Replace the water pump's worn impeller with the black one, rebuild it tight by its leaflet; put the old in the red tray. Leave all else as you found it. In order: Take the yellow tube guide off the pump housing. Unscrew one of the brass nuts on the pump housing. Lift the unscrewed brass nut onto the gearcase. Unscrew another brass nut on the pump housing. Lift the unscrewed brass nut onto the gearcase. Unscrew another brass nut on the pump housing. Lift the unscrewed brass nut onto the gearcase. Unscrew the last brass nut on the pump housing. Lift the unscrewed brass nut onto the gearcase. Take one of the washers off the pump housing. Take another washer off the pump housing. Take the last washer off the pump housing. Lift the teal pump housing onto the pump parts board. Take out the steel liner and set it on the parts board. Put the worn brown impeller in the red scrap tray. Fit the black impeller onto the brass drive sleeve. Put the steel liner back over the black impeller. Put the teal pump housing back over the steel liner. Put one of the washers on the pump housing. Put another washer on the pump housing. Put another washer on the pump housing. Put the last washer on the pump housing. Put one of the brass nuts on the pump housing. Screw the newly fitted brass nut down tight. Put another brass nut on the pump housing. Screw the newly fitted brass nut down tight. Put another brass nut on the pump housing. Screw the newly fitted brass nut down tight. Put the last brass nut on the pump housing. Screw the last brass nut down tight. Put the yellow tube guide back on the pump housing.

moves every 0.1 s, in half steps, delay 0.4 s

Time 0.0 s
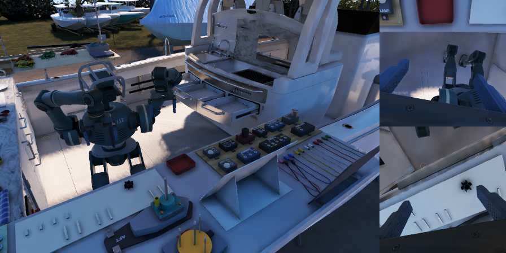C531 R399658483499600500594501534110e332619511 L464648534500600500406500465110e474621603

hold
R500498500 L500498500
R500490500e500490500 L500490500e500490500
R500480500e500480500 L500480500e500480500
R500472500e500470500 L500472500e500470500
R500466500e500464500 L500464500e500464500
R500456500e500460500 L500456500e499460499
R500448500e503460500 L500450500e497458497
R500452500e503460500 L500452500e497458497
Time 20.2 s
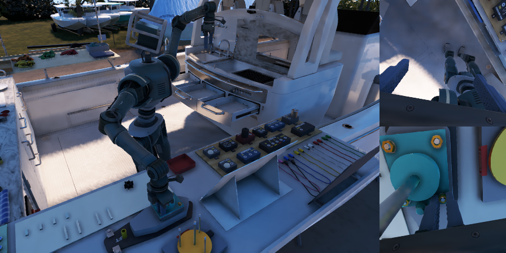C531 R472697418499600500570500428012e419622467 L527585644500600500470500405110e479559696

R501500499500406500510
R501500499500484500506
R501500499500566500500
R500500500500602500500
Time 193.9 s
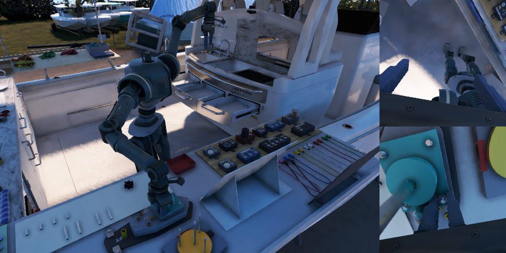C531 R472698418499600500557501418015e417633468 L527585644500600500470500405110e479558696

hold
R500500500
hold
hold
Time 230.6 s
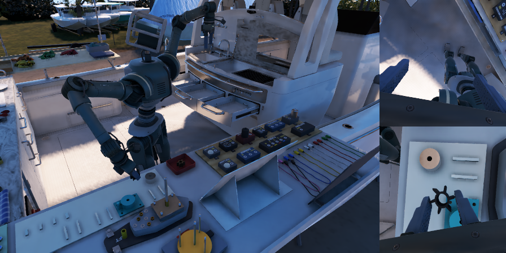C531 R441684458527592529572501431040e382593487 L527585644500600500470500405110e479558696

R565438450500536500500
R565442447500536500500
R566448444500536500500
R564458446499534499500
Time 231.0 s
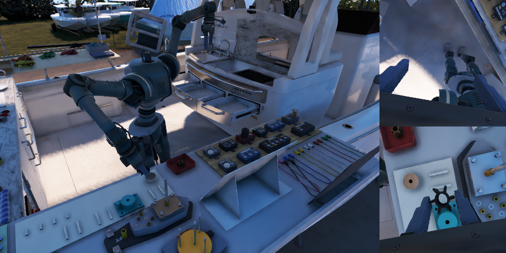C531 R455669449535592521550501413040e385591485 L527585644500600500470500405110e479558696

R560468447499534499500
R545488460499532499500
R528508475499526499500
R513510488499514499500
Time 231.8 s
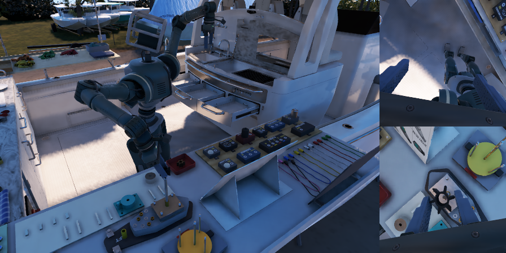C531 R476657430540592503507500400040e398594477 L527585644500600500470500405110e479558696

R497520497
R497522497
R499522499
R500528500
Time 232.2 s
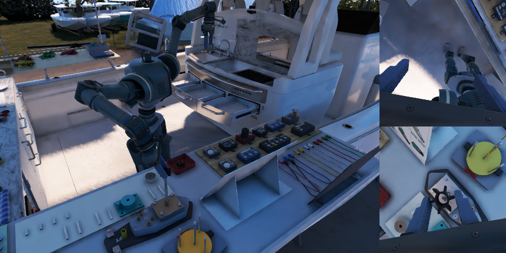C531 R476658430540592503506500400040e398594477 L527585644500600500470500405110e479558696

R501538501
R501556501
R500572500
R500574500
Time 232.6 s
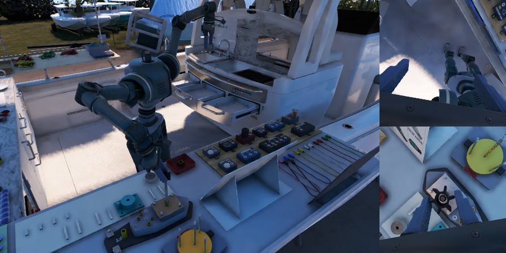C531 R476664430540592503507500400040e398596476 L527585644500600500470500405110e479558696

R500570500
R500558500
R500546500
R500534500
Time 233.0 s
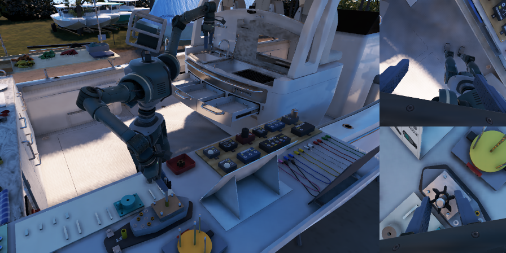C531 R476678430540592503507500400040e400601474 L527585644500600500470500405110e479558696

R500522500
R499510499
hold
hold
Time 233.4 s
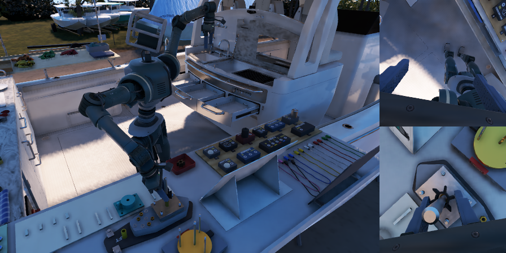C531 R476689430540592503507500400040e402606472 L527585644500600500470500405110e479558696

hold
R500502500
R500506500
R499508501
R500506500500502500504
R500504500
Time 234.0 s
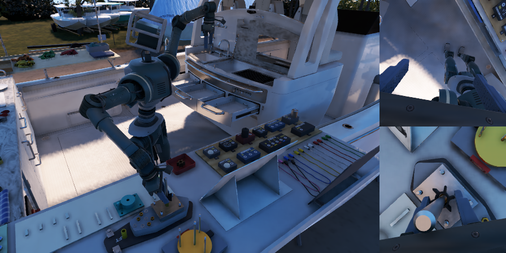C531 R476690430540592503507500400040e402607472 L527585644500600500470500405110e479558696

hold
hold
hold
R499502499
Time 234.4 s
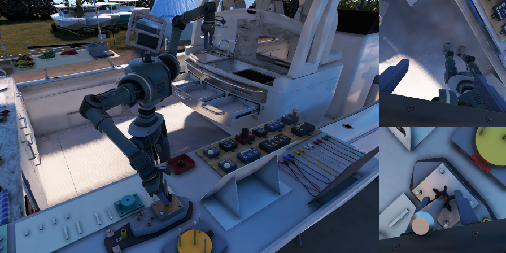C531 R476692430540592502506500400044e402607472 L527585644500600500470500405110e479558696

R501502499
R503504500500500500497
R501504501500500500509
R500506503
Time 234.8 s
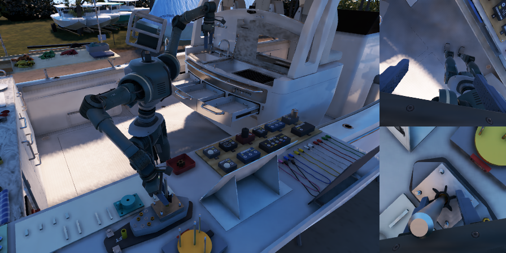C531 R476692430540592502506500400044e402607471 L527585644500600500470500405110e479558696

R497506503
R496506501
R497506500
R501504499
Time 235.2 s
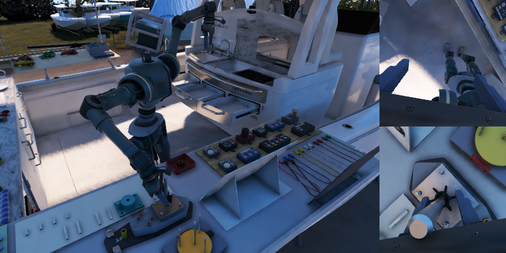C531 R476692430540592502506500400044e402607471 L527585644500600500470500405110e479558696

hold
hold
hold
R500510500
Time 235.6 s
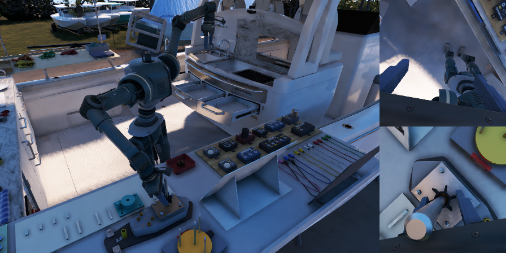C531 R476693430540592502506500400045e402608471 L527585644500600500470500405110e479558696

R500520500
R500524500
R500518500
R500512500
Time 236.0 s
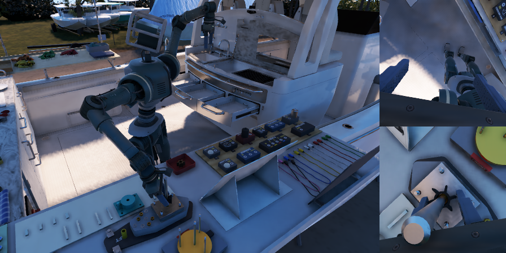C531 R476694430540592502506500400046e403608471 L527585644500600500470500405110e479558696

R500506500500500500512
hold
hold
hold
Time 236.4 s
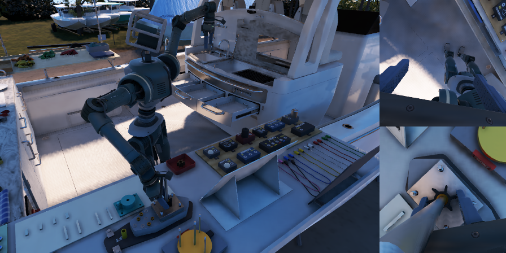C531 R476698430540592503506500400046e403611471 L527585644500600500470500405110e479558696

hold
hold
R500480500
R496462501500498500508
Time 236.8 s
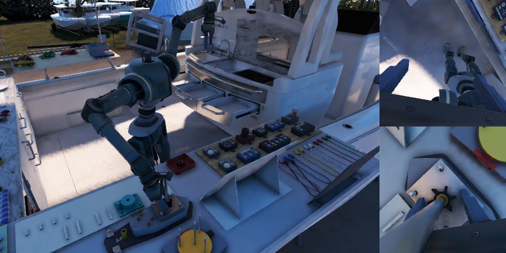C531 R476698430540592503506500400058e403611471 L527585644500600500470500405110e479558696

R477458513499488499500
R456466529500478500500
R445486546500472500500
R444506563500470500500
R453518577500470500500
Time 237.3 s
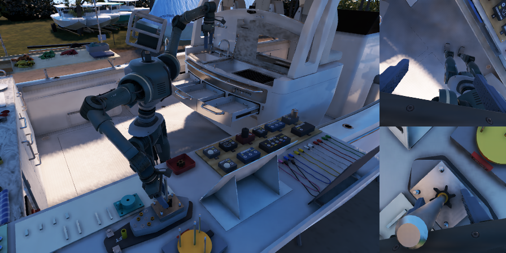C531 R474692431540592504510500400066e401605472 L527585644500600500470500405110e479558696

R463520584501470501500
R469524589501470501500
R475526589500470500500
R475526589500470500500
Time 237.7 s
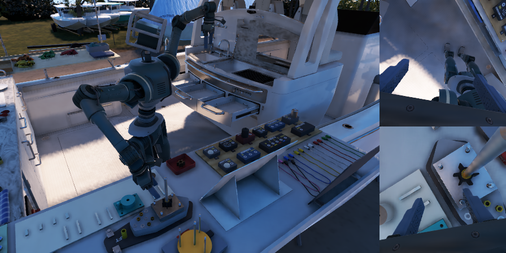C531 R462692445538592512531499405066e395597477 L527585644500600500470500405110e479558696

R475526586501470501500
R475526584501470501500
R476524575501472501500
R480520558500472500500
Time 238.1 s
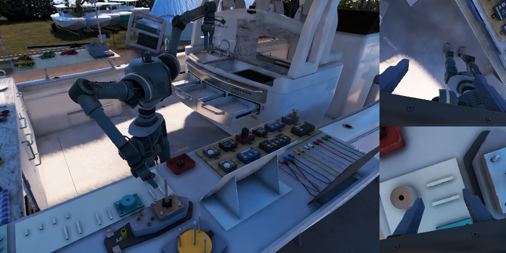C531 R456697464535592520552499415066e391593480 L527585644500600500470500405110e479558696

R486516542501472499500
R493508522503482500500
R497502505
hold
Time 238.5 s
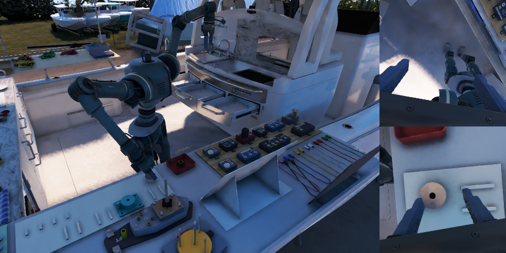C531 R451702481529592528570500428066e391592481 L527585644500600500470500405110e479558696

R500500500
R500502500
R500516500
R501532499
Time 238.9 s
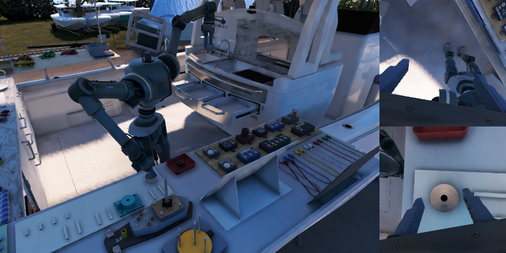C531 R449703483526591531575501434066e391593480 L527585644500600500470500405110e479558696

R501536499
R499532499
R499522499
R500514500
R500508500
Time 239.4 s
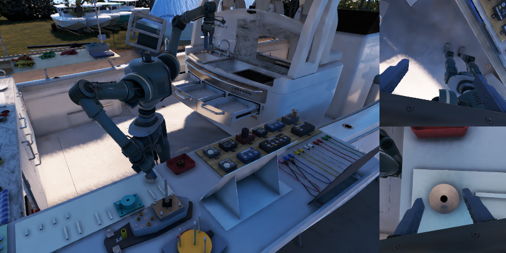C531 R450708483527591531575501434066e393597478 L527585644500600500470500405110e479558696

R500504500
hold
R499500499499500501482
hold
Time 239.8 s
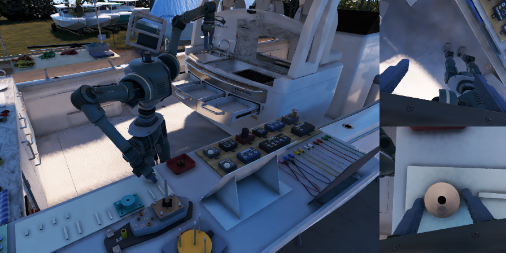C531 R450712483526591531575501434066e394599477 L527585644500600500470500405110e479558696

R500500500
hold
hold
hold
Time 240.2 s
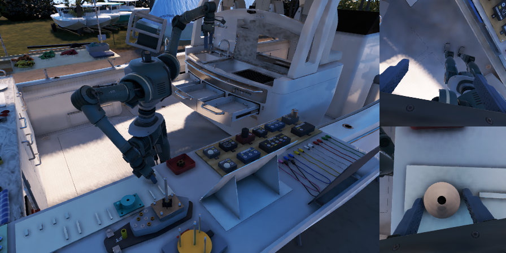C531 R449712483526592530575501434061e395599476 L527585644500600500470500405110e479558696

R500500500500500500495
R500498500
R500494500
R501488501
R501482501
R500476500
R500472500
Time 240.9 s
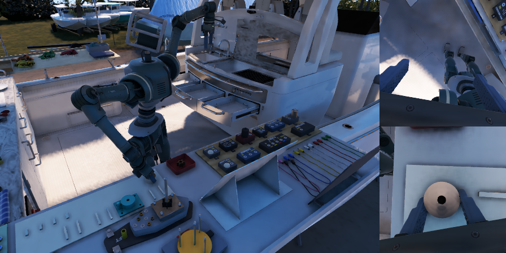C531 R449712483526592530575501434052e394599477 L527585644500600500470500405110e479558696

R500480500
R500494500501500499500
hold
hold
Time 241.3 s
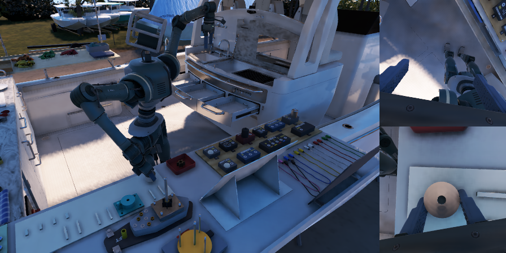C531 R449708483526592530575501434052e393595479 L527585644500600500470500405110e479558696

R502480496500506500500
R505460488500512500500
R513446470500518500500
R523440450500522500500
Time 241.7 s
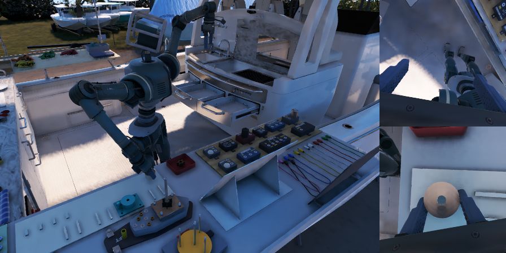C531 R450706483527591531575501434052e392595479 L527585644500600500470500405110e479558696

R529436436500524500500
R531434432500526500500
R531430432500526500500
R532428434499524499500
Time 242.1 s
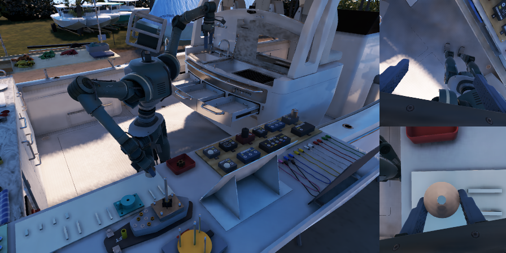C531 R452697478529591528567501426052e390589483 L527585644500600500470500405110e479558696

R532428437499524499500
R532426437500526500500
R532426437500526500500
R533428435500524500500
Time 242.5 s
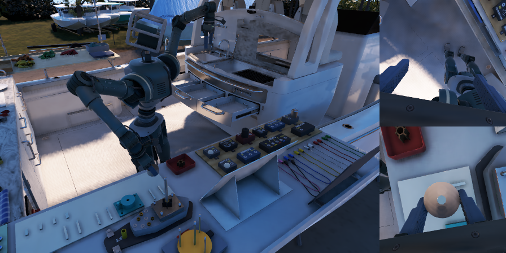C531 R459682463534592521552501415052e390586485 L527585644500600500470500405110e479558696

R538436431499524499500
R540446427499524499500
R534464433500526500500
R527482443500524500500
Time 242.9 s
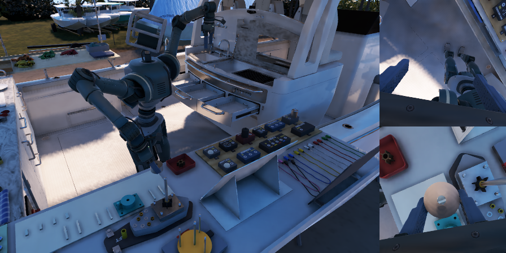C531 R466666449537592514535500406052e393584484 L527585644500600500470500405110e479558696

R519500464499520499500
R510518481499516499500
R503538492499510499500
R500550497
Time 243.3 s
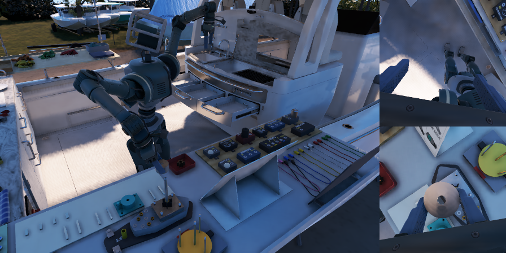C531 R474656434539592507516500401052e401585480 L527585644500600500470500405110e479558696

R500544500500500500500
R500530500
R500514500
hold
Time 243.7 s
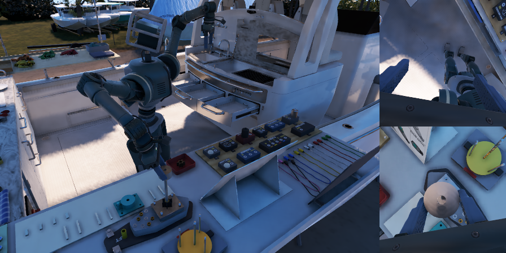C531 R476661430540592502506500400052e402588478 L527585644500600500470500405110e479558696

hold
R500502500
R499506499
R497514500
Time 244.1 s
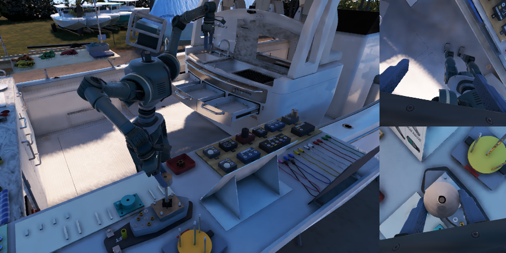C531 R476667430540592502506500400052e402590477 L527585644500600500470500405110e479558696

R499520501
R500536500
R500552500
R500568500
R500576500
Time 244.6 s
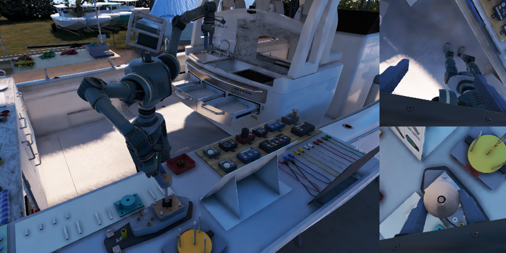C531 R476669430540591502506500400052e402591476 L527585644500600500470500405110e479558696

R500566500
R500550500
R500532500
R500520500
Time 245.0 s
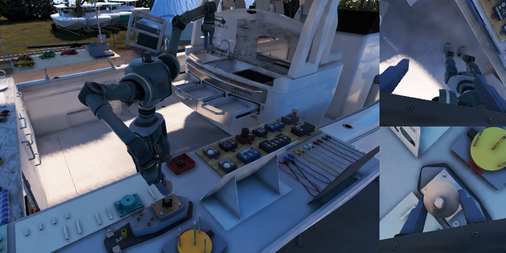C531 R476682430540592503506500400052e404598473 L527585644500600500470500405110e479558696

R500512500
hold
R500502500
hold
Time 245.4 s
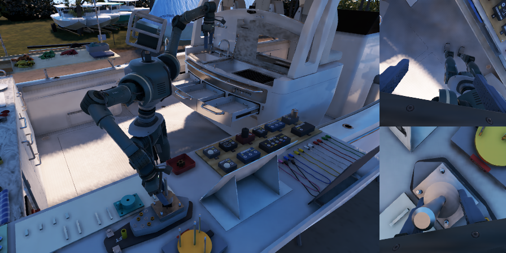C531 R476692430540592503507500400052e405603471 L527585644500600500470500405110e479558696

hold
hold
R500506500
R500512500
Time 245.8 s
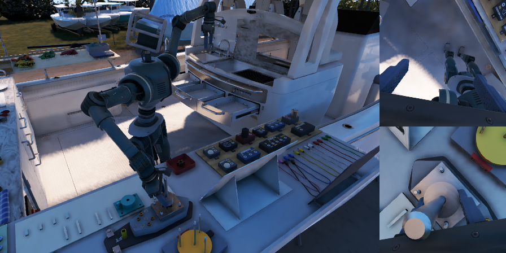C531 R476693430540592502506500400052e405604471 L527585644500600500470500405110e479558696

R500518500
R500522500
R500518500
R500512500
hold
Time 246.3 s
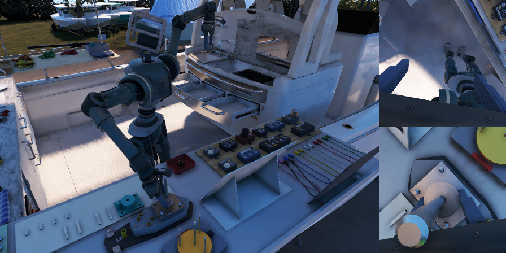C531 R476695430540592503506500400052e405606471 L527585644500600500470500405110e479558696

R500502500500500500514
hold
R500502500
hold
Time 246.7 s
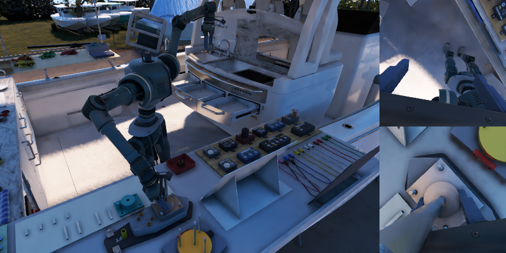C531 R476699430540592503507500400052e405608470 L527585644500600500470500405110e479558696

hold
hold
R500478500
R496458501500500500512
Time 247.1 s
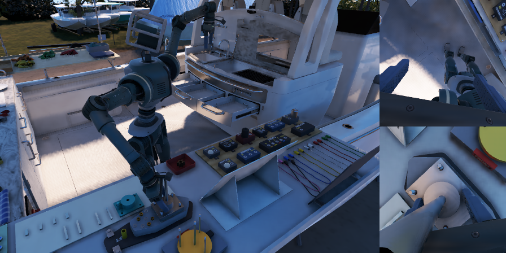C531 R476699430540592503507500400066e405608470 L527585644500600500470500405110e479558696

R470454508500496500500
R441466518500490500500
R418486522500486500500
R402506526500486500500
R398520527500486500500
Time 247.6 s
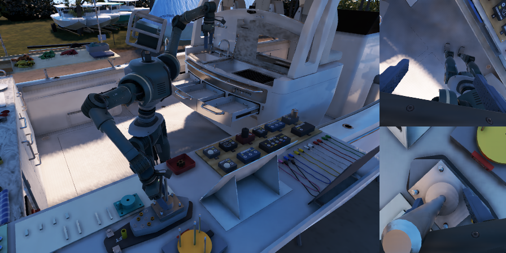C531 R474693431540591503507500400074e404601472 L527585644500600500470500405110e479558696

R399528528501486501500
R406532527501486501500
R415534525500484500500
R432528520500484500500
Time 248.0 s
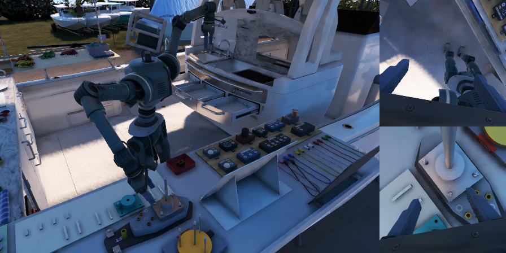C531 R455691435540591506516499401078e395594479 L527585644500600500470500405110e479558696

R451520514501486501500
R475512509
hold
R500500500
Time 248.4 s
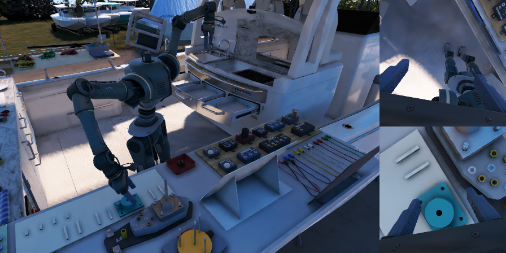C531 R435698441539591511528500404078e387595482 L527585644500600500470500405110e479558696

hold
hold
hold
R499520499
